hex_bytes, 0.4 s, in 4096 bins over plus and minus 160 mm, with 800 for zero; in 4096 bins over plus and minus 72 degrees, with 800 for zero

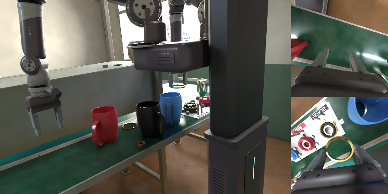R 177 266 1241, 0 100 -1, -94 -1 -35, 87. L -360 257 667, 1 100 0, -71 0 -71, 66. Base. Camera 1197, -2 25 97, 100 9 0

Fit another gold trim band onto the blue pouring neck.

75838D8E38008008001F08008008008008008004C0800800800
